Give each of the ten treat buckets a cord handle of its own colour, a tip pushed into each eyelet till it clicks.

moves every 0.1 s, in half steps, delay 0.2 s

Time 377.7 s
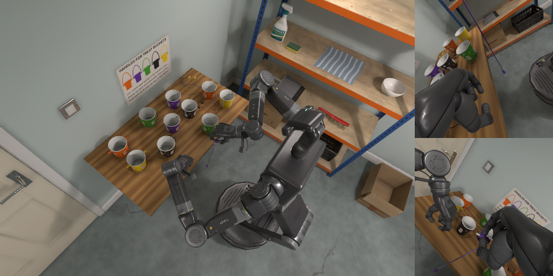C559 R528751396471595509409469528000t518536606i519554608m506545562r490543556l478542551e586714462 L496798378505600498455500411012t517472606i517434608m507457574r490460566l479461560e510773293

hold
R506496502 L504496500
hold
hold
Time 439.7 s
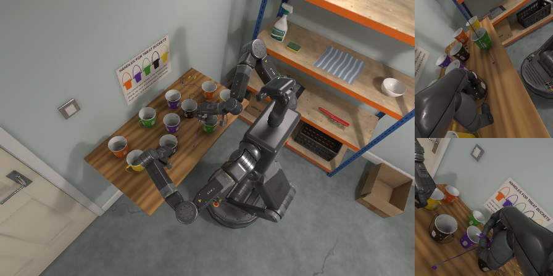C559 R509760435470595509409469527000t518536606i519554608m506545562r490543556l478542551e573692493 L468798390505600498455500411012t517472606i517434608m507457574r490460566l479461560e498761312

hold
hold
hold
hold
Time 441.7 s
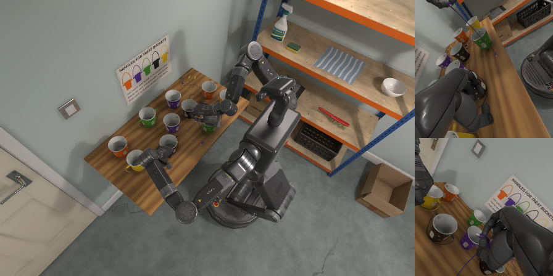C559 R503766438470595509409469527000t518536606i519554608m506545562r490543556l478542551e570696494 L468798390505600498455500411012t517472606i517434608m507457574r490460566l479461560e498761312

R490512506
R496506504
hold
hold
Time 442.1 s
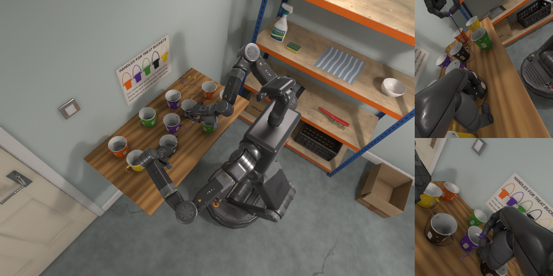C559 R500770440470595509409469527000t518536606i519554608m506545562r490543556l478542551e568699494 L468798390505600498455500411012t517472606i517434608m507457574r490460566l479461560e498761312

hold
hold
hold
hold
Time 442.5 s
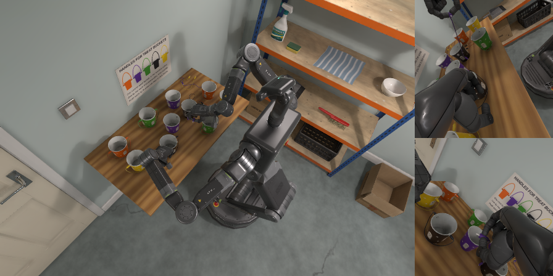C559 R500770440470595509409469527000t518536606i519554608m506545562r490543556l478542551e568699495 L468798390505600498455500411012t517472606i517434608m507457574r490460566l479461560e498761312

hold
hold
hold
hold
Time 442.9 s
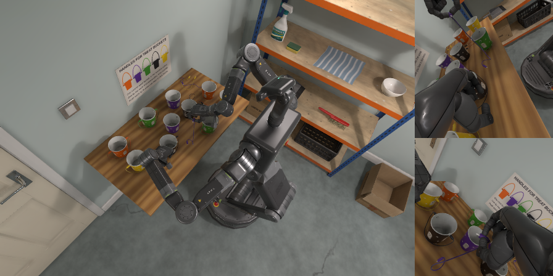C559 R500770440470595509409469527000t518536606i519554608m506545562r490543556l478542551e568699495 L468798390505600498455500411012t517472606i517434608m507457574r490460566l479461560e498761312

hold
hold
hold
hold
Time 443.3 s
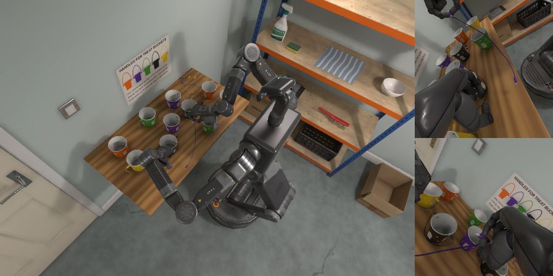C559 R500770440470595509409469527000t518536606i519554608m506545562r490543556l478542551e568699495 L468798390505600498455500411012t517472606i517434608m507457574r490460566l479461560e498761312

hold
hold
hold
hold
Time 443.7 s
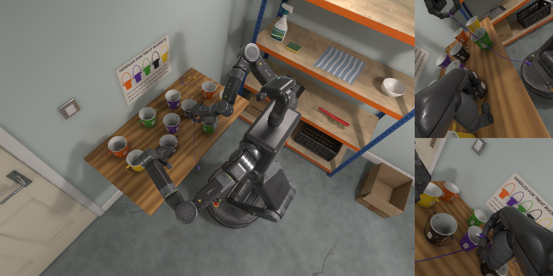C559 R500770440470595509409469527000t518536606i519554608m506545562r490543556l478542551e568699495 L468798390505600498455500411012t517472606i517434608m507457574r490460566l479461560e498761312

hold
hold
hold
hold
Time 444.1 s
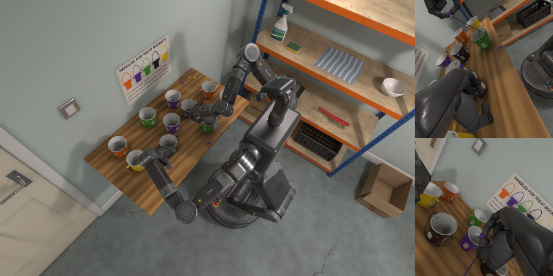C559 R500770440470595509409469527000t518536606i519554608m506545562r490543556l478542551e568699495 L468798390505600498455500411012t517472606i517434608m507457574r490460566l479461560e498761312

hold
hold
hold
hold
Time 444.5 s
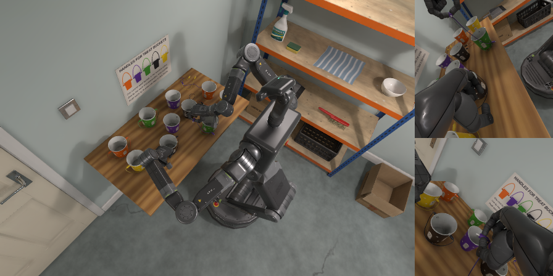C559 R500770440470595509409469527000t518536606i519554608m506545562r490543556l478542551e568699495 L468798390505600498455500411012t517472606i517434608m507457574r490460566l479461560e498761312

hold
hold
hold
hold
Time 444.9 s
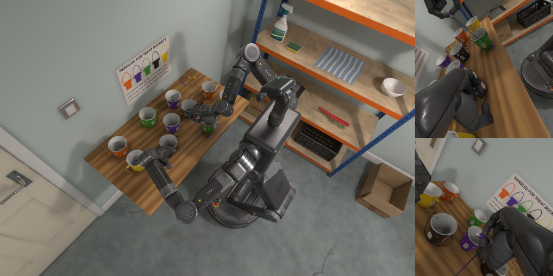C559 R500770440470595509409469527000t518536606i519554608m506545562r490543556l478542551e568699495 L468798390505600498455500411012t517472606i517434608m507457574r490460566l479461560e498761312

hold
hold
hold
hold
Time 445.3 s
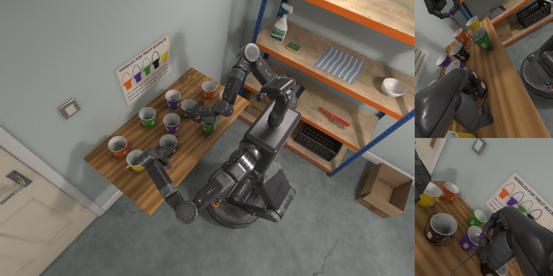C559 R500770440470595509409469527000t518536606i519554608m506545562r490543556l478542551e568699495 L468798390505600498455500411012t517472606i517434608m507457574r490460566l479461560e498761312

hold
hold
hold
hold
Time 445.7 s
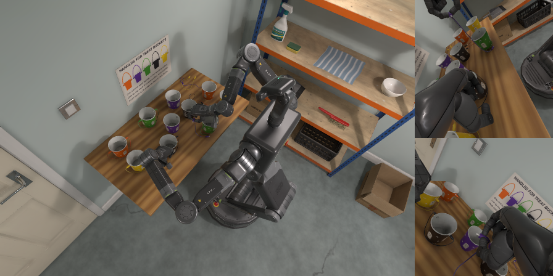C559 R500770440470595509409469527000t518536606i519554608m506545562r490543556l478542551e568699495 L468798390505600498455500411012t517472606i517434608m507457574r490460566l479461560e498761312

hold
hold
hold
hold
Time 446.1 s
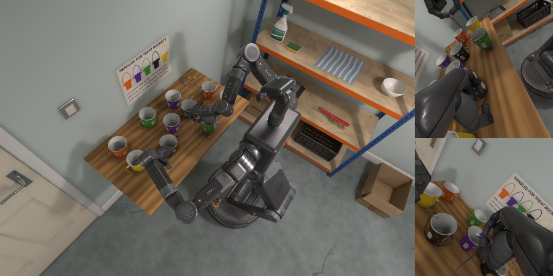C559 R500770440470595509409469527000t518536606i519554608m506545562r490543556l478542551e568699495 L468798390505600498455500411012t517472606i517434608m507457574r490460566l479461560e498761312

hold
hold
hold
Rt502512495i503486489
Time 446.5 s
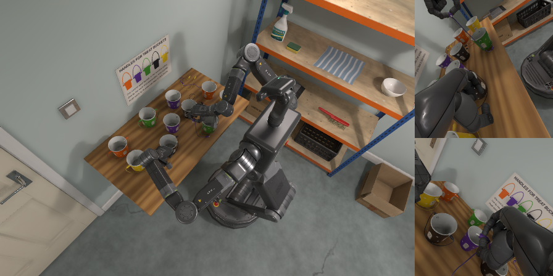C559 R500770440470595509409469527000t518536606i519554608m506545562r490543556l478542551e568699495 L468798390505600498455500411012t517472606i517434608m507457574r490460566l479461560e498761312

hold
hold
hold
hold
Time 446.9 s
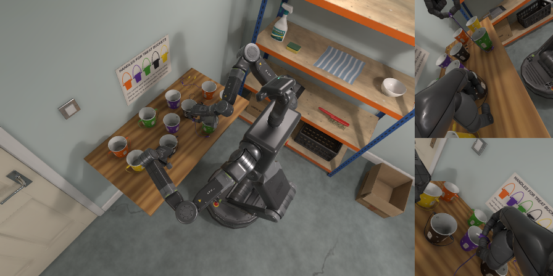C559 R500770440470595509409469527000t518536606i519554608m506545562r490543556l478542551e568699495 L468798390505600498455500411012t517472606i517434608m507457574r490460566l479461560e498761312

hold
hold
hold
hold
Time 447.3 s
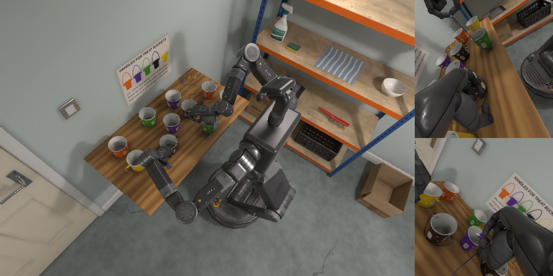C559 R500770440470595509409469527000t518536606i519554608m506545562r490543556l478542551e568699495 L468798390505600498455500411012t517472606i517434608m507457574r490460566l479461560e498761312

R500498500
R496498500
R490498498
R486498498500502498500
R482500498
R478500496
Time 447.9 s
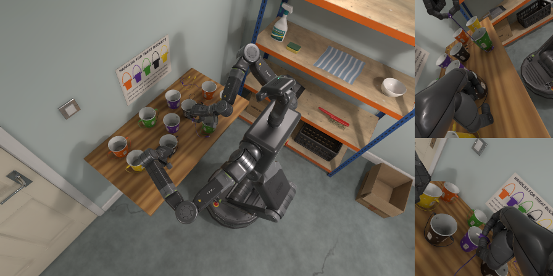C559 R499770440470595509409469527000t518536606i519554608m506545562r490543556l478542551e568700494 L468798390505600498455500411012t517472606i517434608m507457574r490460566l479461560e498761312

R476500496498500498500
R474498496
R474498496
R474498496500502500500e484518492
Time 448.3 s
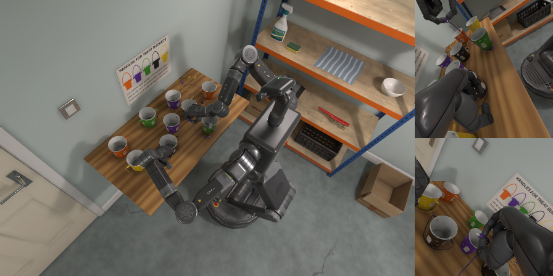C559 R494770439472595509409470528000t518536606i519554608m506545562r490543556l478542551e566701493 L468798390505600498455500411012t517472606i517434608m507457574r490460566l479461560e498761312

R474500496e482522492
R474500496498502498500e480528494
R474500496e482528496
R474500498e482528494
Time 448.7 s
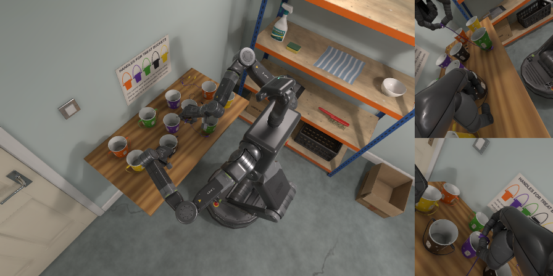C559 R489771438473596509409471529000t518536606i519554608m506545562r490543556l478542551e563704491 L468798390505600498455500411012t517472606i517434608m507457574r490460566l479461560e498761312

R474500500500502500500e482528494
R474500502e484528496
R476502504e484532498
R476504506500500498500e486530498
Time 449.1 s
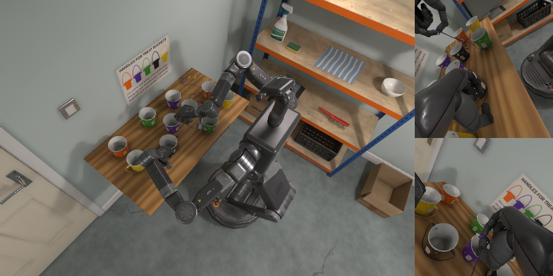C559 R482771437474596508409473530000t518536606i519554608m506545562r490543556l478542551e559711491 L468798390505600498455500411012t517472606i517434608m507457574r490460566l479461560e498761312

R476504508e486528496
R476506510498502498500e488528498
R476504510e488530498
R476504510e488528496
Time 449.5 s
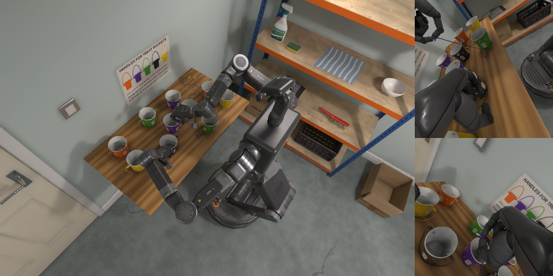C559 R478772438475597509408474531000t518536606i519554608m506545562r490543556l478542551e557715491 L468798390505600498455500411012t517472606i517434608m507457574r490460566l479461560e498761312

R476504510500500500500e488526494
R476504510e488532496
R476504508e488534496
R476504508498502500500e490528494
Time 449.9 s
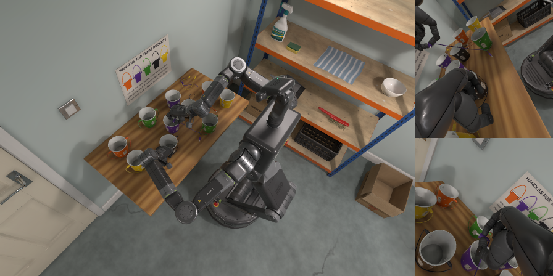C559 R472773440476597508409475532000t518536606i519554608m506545562r490543556l478542551e555720491 L468798390505600498455500411012t517472606i517434608m507457574r490460566l479461560e498761312

R476506510498502498500e490526492
R476508512e490530490
R478510516e490538496
R482514520500502500500e492540498
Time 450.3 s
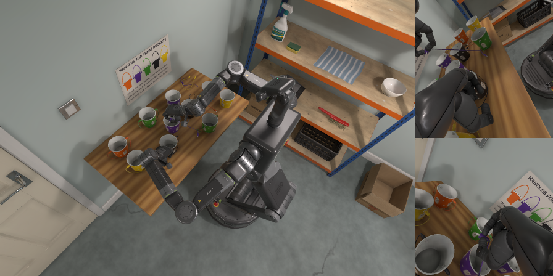C559 R467775442477597508409476533000t518536606i519554608m506545562r490543556l478542551e553726491 L468798390505600497455500411012t517472606i517434608m507457574r490460566l479461560e498761312

R484520528500502498500e496534502 L504496504
R487522532 L506496508500498500500
R489532538t500512494 L514498520500494500500
R489532540498502498500e504534512 L523496534500492500500
